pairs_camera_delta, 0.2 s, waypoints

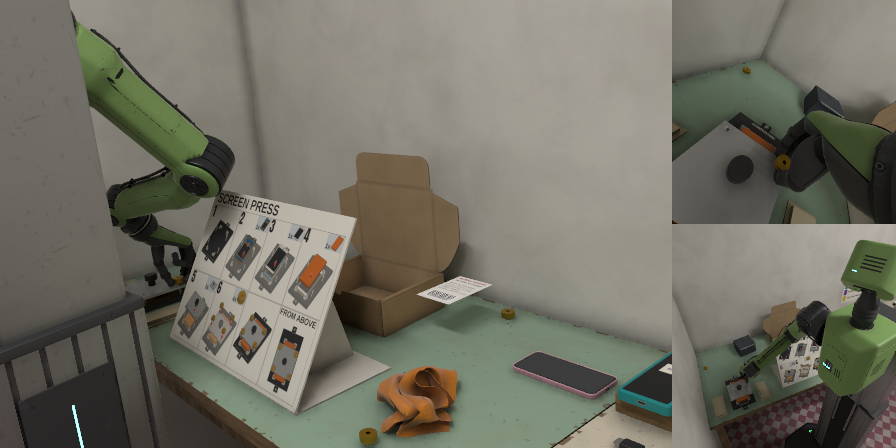R -352 120 1540, 11 96 27, 76 -25 60, 18, tips 14 31 124, 24 64 125, 6 65 126, -10 41 58. Base. Camera 528, -10 -96 -26

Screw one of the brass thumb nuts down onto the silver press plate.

position x=+0 y=+0 z=+0 rotation rx=+0.0 ry=+0.5 rz=+0.1 grip=-14 thumb thumb_x=+2 thumb_y=+4 thumb_z=+0 index index_x=-1 index_y=-1 index_z=+0 middle middle_x=+0 middle_y=-3 middle_z=-1 ring ring_x=+0 ring_y=+0 ring_z=+0 | base forward=+0 left=+0 turn_left=+0.0
